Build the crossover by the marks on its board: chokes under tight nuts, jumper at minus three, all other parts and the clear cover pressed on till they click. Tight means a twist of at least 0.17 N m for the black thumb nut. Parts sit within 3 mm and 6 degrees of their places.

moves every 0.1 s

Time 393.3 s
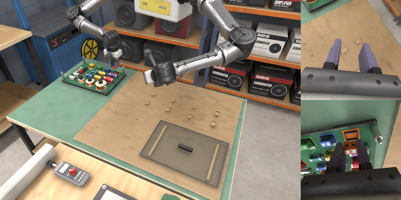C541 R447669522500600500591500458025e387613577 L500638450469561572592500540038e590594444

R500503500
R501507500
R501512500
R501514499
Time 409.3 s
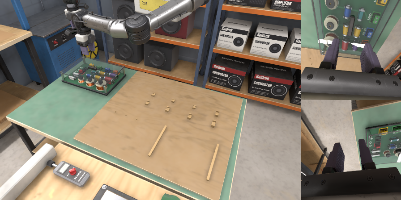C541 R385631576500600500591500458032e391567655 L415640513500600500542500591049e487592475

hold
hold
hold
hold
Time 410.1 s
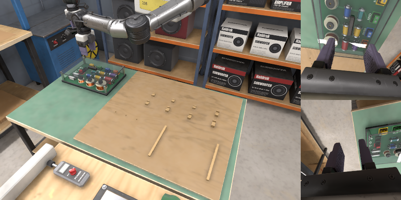C541 R385631576500600500591500458032e391567655 L415640513500600500542500591060e487592475

hold
hold
hold
hold
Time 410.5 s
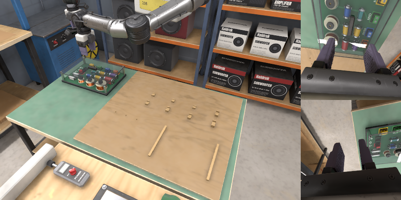C541 R385631576500600500591500458032e391567655 L415640513500600500542500591060e487592475

done
